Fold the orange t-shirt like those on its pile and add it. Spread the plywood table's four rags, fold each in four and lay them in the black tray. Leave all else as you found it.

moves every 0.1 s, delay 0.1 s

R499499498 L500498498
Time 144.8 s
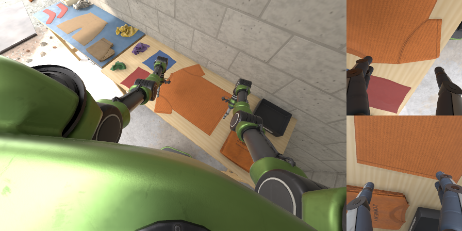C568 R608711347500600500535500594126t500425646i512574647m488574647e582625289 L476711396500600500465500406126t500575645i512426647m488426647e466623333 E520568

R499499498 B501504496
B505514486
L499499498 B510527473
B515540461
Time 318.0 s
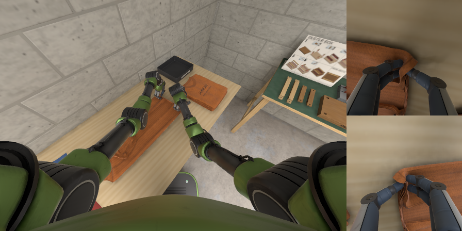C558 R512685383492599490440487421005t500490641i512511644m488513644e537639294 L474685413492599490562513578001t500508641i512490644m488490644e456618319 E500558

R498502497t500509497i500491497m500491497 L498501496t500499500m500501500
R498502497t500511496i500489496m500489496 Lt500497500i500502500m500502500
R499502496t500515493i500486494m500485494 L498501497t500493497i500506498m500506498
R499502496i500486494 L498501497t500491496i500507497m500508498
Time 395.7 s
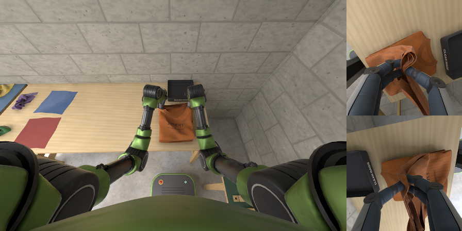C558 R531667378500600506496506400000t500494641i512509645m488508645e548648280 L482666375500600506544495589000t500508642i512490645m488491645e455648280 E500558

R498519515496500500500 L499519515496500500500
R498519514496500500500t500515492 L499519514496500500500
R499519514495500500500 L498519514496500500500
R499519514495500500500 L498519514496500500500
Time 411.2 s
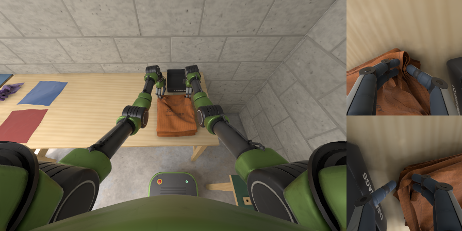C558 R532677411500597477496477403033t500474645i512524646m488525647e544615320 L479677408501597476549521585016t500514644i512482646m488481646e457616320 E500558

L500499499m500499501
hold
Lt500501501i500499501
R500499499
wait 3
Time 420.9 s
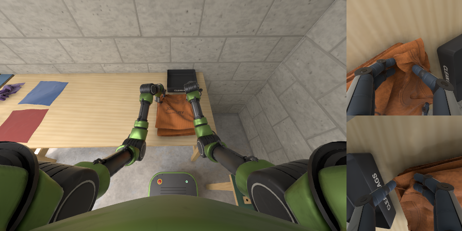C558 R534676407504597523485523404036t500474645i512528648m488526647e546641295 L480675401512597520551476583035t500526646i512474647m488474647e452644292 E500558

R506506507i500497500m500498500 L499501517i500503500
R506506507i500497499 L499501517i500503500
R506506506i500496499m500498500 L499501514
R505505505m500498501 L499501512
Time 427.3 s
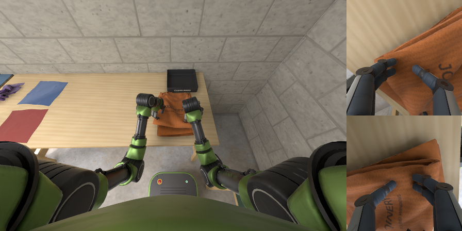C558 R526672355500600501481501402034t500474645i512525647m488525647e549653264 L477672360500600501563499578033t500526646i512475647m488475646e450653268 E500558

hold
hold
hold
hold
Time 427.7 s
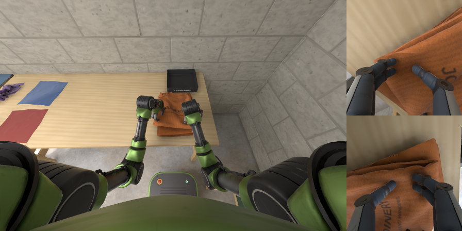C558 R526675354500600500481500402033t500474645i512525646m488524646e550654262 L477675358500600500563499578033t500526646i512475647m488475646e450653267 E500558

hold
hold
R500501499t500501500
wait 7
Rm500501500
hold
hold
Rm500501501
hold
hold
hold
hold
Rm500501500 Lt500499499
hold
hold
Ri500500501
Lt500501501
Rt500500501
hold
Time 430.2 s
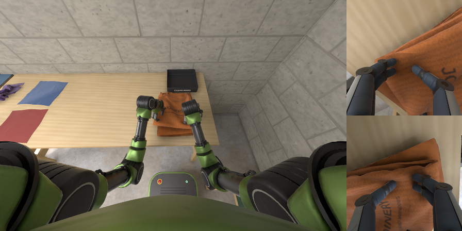C558 R526675354500600500481500402033t500474646i512524647m488524647e550654262 L477675358500600500563499578033t500526646i512475647m488475646e450653267 E500558

hold
hold
hold
Rt500500499i500500499
hold
hold
hold
hold
Rm500502500
Rt500501500
hold
Rm500501500
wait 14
Rm500500501
R500501499 L500501499
R500503499 L500503499
R500506499 L500506499
R500508499m500501500 L500507499
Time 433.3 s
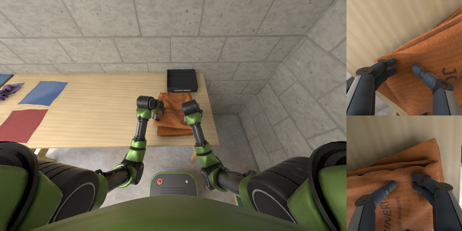C558 R526676354500600500481500402033t500475645i512524646m488524647e550654262 L477675359500600500563499578033t500526646i512475647m488475646e450653266 E500558

R500508498 L500507499
hold
Ri500501501m500501500
hold
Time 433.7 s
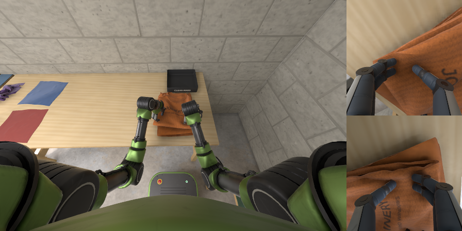C558 R526676354500600500481500402033t500474645i512524646m488524646e550654262 L477676359501600501563499578033t500526646i512476647m488476646e450653267 E500558

hold
R500505499i500502501 Lt500499500m500500501
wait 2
R501505498m500501501 L500504497
R503505497i500502501 L502504495499499501500i500500499
R505505495500498499500 L504504491499498501500
R508505493500497499500 L507504488499497500500
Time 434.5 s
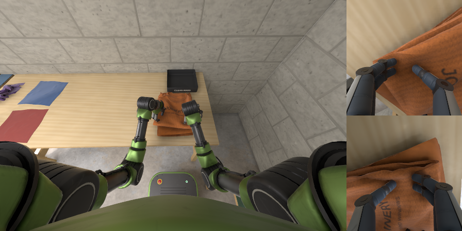C558 R526676354499600500481500402033t500474645i512524647m488524646e550654262 L477676359500600501563499578033t500526646i512476646m488476647e450653267 E500558

R510505492499496499500 L509504485499496500500i500499500
R512505491499496500500i500503501m500502502 L510503483500496500500m500498501
R512505491499495500500 L511503482500496500500i500498501m500497501
R512505490500495500500m500504502 L511504483499496500500
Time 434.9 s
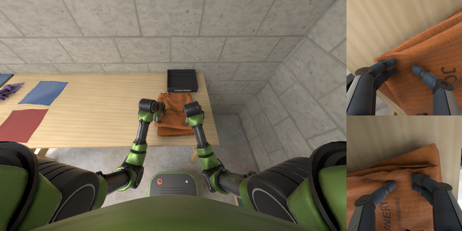C558 R529676352499600500485500401032t500474645i512523646m488523646e551654260 L480676355500600501559499580031t500526646i512476646m488478646e451654263 E500558

R512505491500496499500i500504501 L511504484499496500500m500496501
R510505492499497499500 L509504487
R508505494499498499500m500505501 L507504490499498500500i500498501m500495501
Ri500505501m500506501
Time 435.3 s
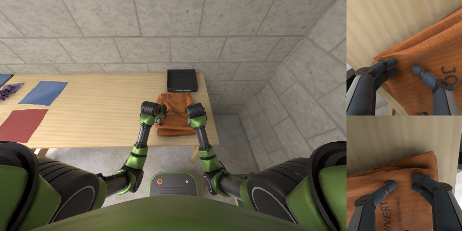C558 R531676351499600501489501401032t500474645i512523646m488522646e553655257 L482676351500600501556499583032t500525646i512476646m488477646e450654260 E500558

L503504495m500495501
Rm500506502 Li500498501
Rm500506502 Lm500495501
hold
Lm500495502
Rm500507501 Lm500494502
Ri500505501 Lt500500499
hold
Rm500507502 Lt500501500
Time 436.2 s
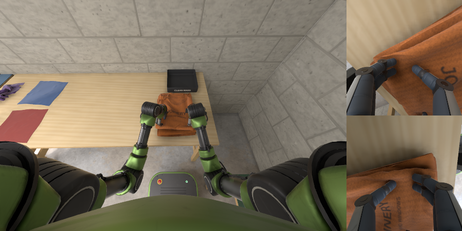C558 R532676350500600501490500401033t500474645i512525646m488525647e553655256 L483676350500600501556499583033t500526645i512476647m488476646e450655259 E500558

hold
Li500498502
hold
hold
Li500497501m500493502
Ri500504502m500506502
Lt500500501
Li500497500
Ri500504501
Rt500500501
hold
Ri500504501
Lt500501500
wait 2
Lm500493501
Rt500500499
hold
Rm500506501
hold
Li500497501
Rm500507501
hold
Rt500500501 Lt500502501
Lm500494502
hold
Rm500506502
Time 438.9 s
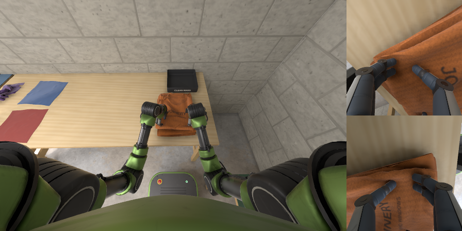C558 R532676350500600500490500401034t500474646i512524647m488525646e553655257 L483676350500600501556499583033t500526646i512475647m488476647e450655259 E500558

Ri500504500
hold
Rm500505502
hold
Ri500503501 Lt500501500
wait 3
Ri500503502
Rm500505501
hold
Ri500503501
hold
Rt500500499
hold
hold
Rt500501500
hold
Rt500501501
hold
hold
Li500498500
L501504497
Lt500502500
hold
hold
Lt500501501
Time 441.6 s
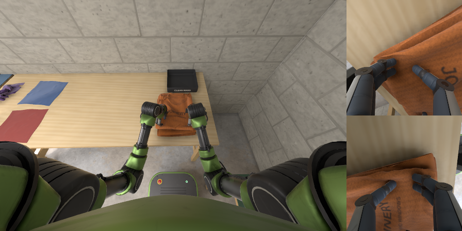C558 R532676350500600500490500401033t500474646i512524647m488525647e553655257 L483676350500600501556499583033t500526646i512475646m488475646e450655259 E500558

Li500498501
Lm500493501
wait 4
R503505496499499499500 L502504495
R505505495499498499500 L503504491499499500500i500498501m500494502
R507505493500497500500 L505504487
R509505491500497500500 L507504483499498500500t500501500
R510505489500496500500 L508504481
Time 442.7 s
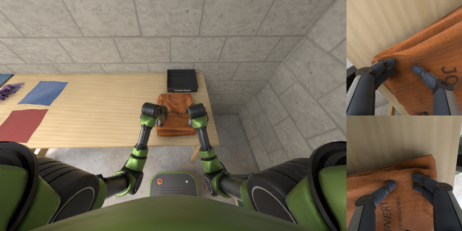C558 R533676349500600501492501400033t500474646i512524647m488525647e553655256 L483676348500600501555499584034t500526646i512476646m488475647e450655258 E500558

R510504489499496499500 L508504480499498500500
R509505491499496499500 L507504482
R507505492499497499500t500501499 L506504485t500499500
L504504489499499500500i500497502
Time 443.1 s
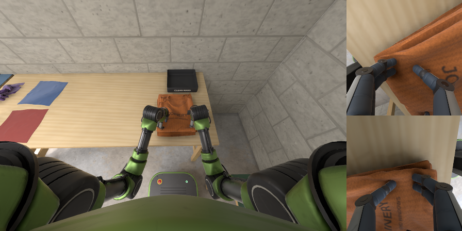C558 R535676347500600501496501400033t500474646i512524647m488525647e554655253 L485676344500600501553499585034t500527646i512476646m488475647e449655254 E500558

R504505495
L502504495i500497501
R503504497t500501500 Lt500499500
Ri500504500
Lt500498500i500496501
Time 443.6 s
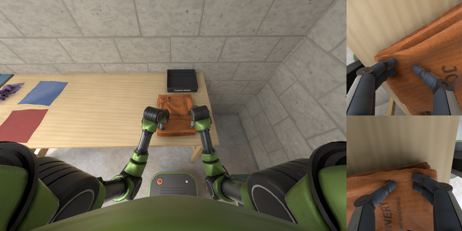C558 R535676347500600500497500400034t500474645i512525646m488524646e554655252 L486676342500600501553499585033t500526646i512476647m488475647e449655253 E500558

hold
Ri500504501
Rt500502500i500500501m500499500
Rt500506499i500496500m500495499 Lm500495501
Rt500509498i500494499m500493499 Li500496500
Rm500494499
Rt500505499
Rt500502500i500499500m500498500
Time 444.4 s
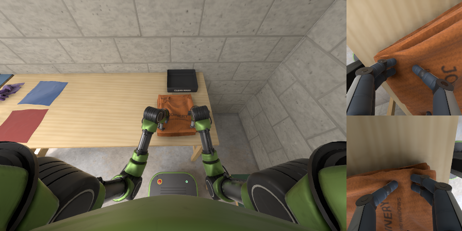C558 R535677346500600500497500400024t500479644i512521645m488520646e554655252 L486676342500600501553499585034t500526646i512475646m488475647e449655253 E500558

Rt500500501i500500501m500499501
Rt500499501i500501501m500500501 Li500497501m500496501
hold
Lt500498499
hold
hold
Rt500499501m500501501 Lt500499500i500498501
hold
Lm500496501
R501504499
Lt500500501m500497501
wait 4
L500496499500501500500
L500487502i500498501
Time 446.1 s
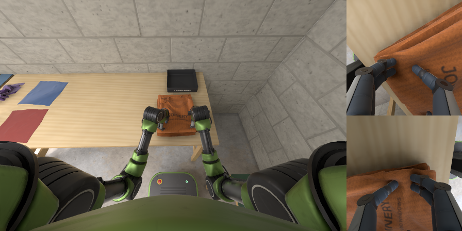C558 R535677347500600500497500400025t500479645i512521646m488520646e554655252 L486676343500600501553499585033t500525646i512475647m488475647e449655253 E500558

L498477512t500500499
L497471523500499500500i500500501m500499501
L495471535500497500500i500502500m500502500
L494475543500496500500i500502499m500502499
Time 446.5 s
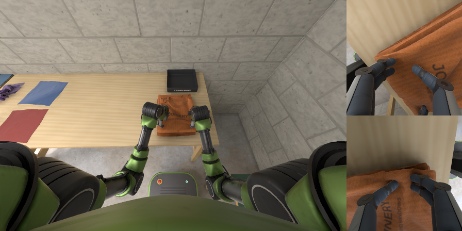C558 R535677347500600500497500400025t500479645i512521646m488520646e554655252 L485670347500600500553500585035t500525645i512474648m488473648e450655258 E500558

L494480548500496500500i500502499m500503499
L494483550500496500500t500501500i500502499
L494487551500496500500t500497500i500504499m500504499
L493489552500495500500t500498501i500501500m500502500
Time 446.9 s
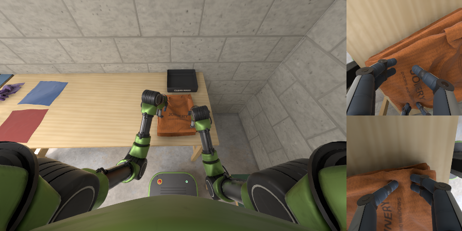C558 R535677346500600500497500400025t500479645i512521646m488520646e554655252 L483664361500600500549500587033t500526645i512476647m488476647e454651272 E500558

L493493553500495500500t500496499i500503499m500504499
L493496553501494500500t500501500i500499500m500499500
L493499553501493500500t500500501i500500501m500500501
L493500553501493500500t500501501i500499501m500499501
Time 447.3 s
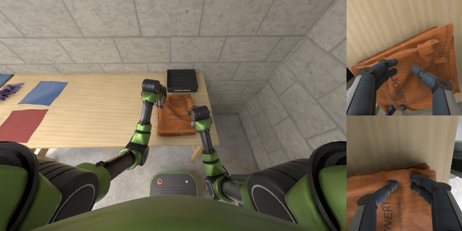C558 R535677346500600500497500400025t500479645i512521646m488520646e554655252 L481662378500600499544500590028t500523645i512478646m488478646e456646286 E500558

L493501553501492500500t500496499i500502499m500503499
L493501552501493500500t500499500i500501500m500501500
L494502545501493500500
L495502535
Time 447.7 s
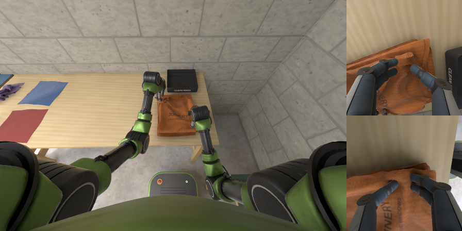C558 R535677346500600500497500400025t500479645i512521646m488520646e554655252 L479662395501600500537500593026t500522645i512479646m488479646e457639298 E500558

L497501522501497501500
hold
L500499504501499500500
hold
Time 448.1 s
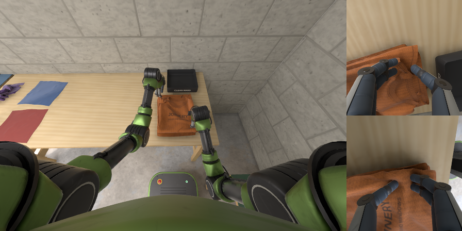C558 R535677346500600500497500400025t500479645i512521646m488520646e554655252 L478663402500600500533500594027t500523646i512478647m488478647e457634304 E500558

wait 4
L501501499
hold
hold
L501500500
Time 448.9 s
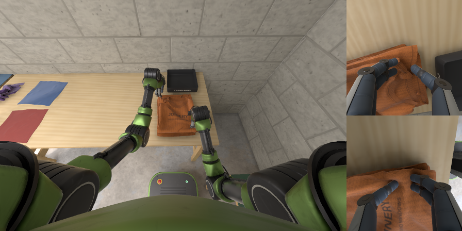C558 R535677346500600500497500400025t500479645i512521646m488520646e554655252 L478663402500600501533499594027t500523646i512478647m488478647e457634304 E500558

hold
hold
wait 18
L501501499496501500500
L501504499493502500500
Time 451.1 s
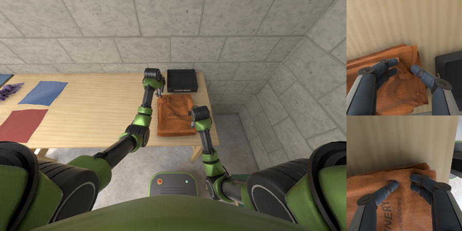C558 R535677346500600500497500400025t500479645i512521646m488520646e554655252 L478663402500600500533500594027t500523646i512478647m488478647e457633305 E500558

L501508498487504499500
L502511498483505499500
L502513497480506499500
L502515497480507499500
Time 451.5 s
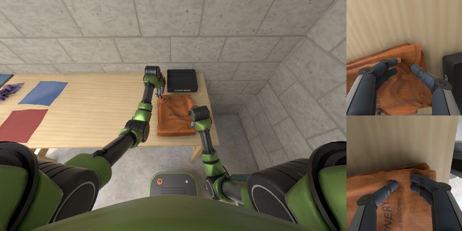C558 R535677346500600500497500400025t500479645i512521646m488520646e554655252 L479666402501599486537512592027t500523646i512478647m488478647e457630309 E500558

L502517496481507498500
L501518496483506498500
L501517496486504498500
L501514496490503498500
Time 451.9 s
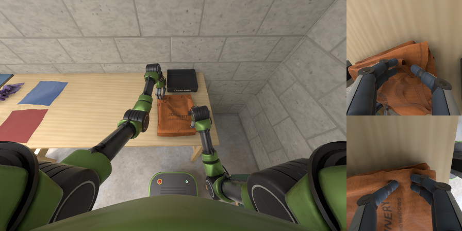C558 R535677346500600500497500400025t500479645i512521646m488520646e554655251 L479672400501593465544532584027t500523646i512478647m488478647e458618320 E500558

L500509497494502499500
hold
hold
hold
